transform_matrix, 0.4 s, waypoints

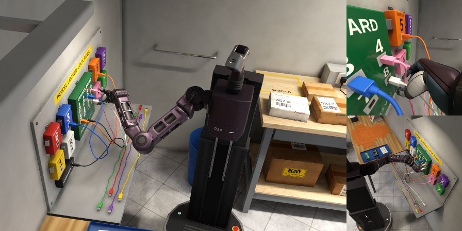R 50 -657 1091, 11 -67 -73, -99 -17 1, 13, tips 13 21 104, 12 58 105, 5 36 62, -8 35 53, -18 33 50. Base. Camera 1429 54 2152, -79 -18 -59, -28 96 8
matrix: 0.132 -0.986 0.105 0.050 -0.721 -0.169 -0.672 -0.657 0.680 0.013 -0.733 1.091; gripper: 0.013; thumb: 0.013 0.021 0.104; index: 0.012 0.058 0.105; middle: 0.005 0.036 0.062; ring: -0.008 0.035 0.053; little: -0.018 0.033 0.050
base: 0.000 0.000 0.000

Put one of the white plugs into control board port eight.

matrix: 0.132 -0.986 0.104 0.049 -0.722 -0.168 -0.672 -0.657 0.680 0.013 -0.733 1.091; gripper: 0.012; thumb: 0.012 0.022 0.104; index: 0.013 0.057 0.105; middle: 0.005 0.037 0.063; ring: -0.008 0.034 0.055
